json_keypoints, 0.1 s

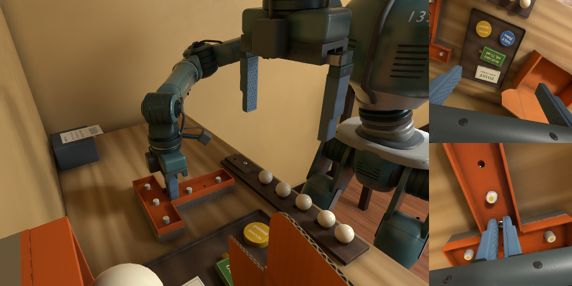R 539 -211 38, 0 0 -100, 23 97 0, 9. L 509 62 308, 0 0 -100, 0 100 0, 110. Base. Camera 784 272 452, -54 -70 -48, -78 63 -4
{"right": {"points": [538.4, -210.8, 158.3, 535.6, -224.9, 38.3, 542.1, -196.7, 38.3]}, "left": {"points": [508.5, 62.4, 427.8, 508.6, 127.3, 307.8, 508.7, -2.7, 307.9]}, "base": [0.0, 0.0, 0.000]}

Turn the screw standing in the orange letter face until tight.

{"right": {"points": [538.5, -210.6, 152.3, 532.1, -218.5, 32.3, 545.6, -203.1, 32.3]}, "left": {"points": [509.3, 62.3, 427.3, 509.3, 127.2, 307.3, 509.4, -2.8, 307.3]}, "base": [-0.2, -0.1, 0.000]}
